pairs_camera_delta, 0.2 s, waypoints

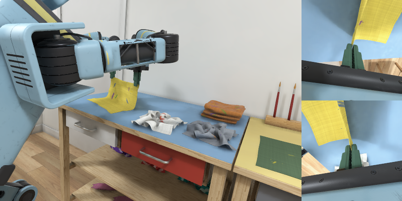R -74 -86 945, -9 97 23, 76 -9 65, 3. L -240 -150 1137, -9 97 23, -76 8 -65, 2. Base. Camera 1058, 9 -97 -23

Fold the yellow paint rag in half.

R: position x=+10 y=+11 z=+12 rotation rx=+0.1 ry=+0.0 rz=-0.1 grip=+3 | L: position x=+11 y=+11 z=+12 rotation rx=+0.2 ry=+0.0 rz=+0.0 grip=-2 | base forward=+0 left=+0 turn_left=+0.0
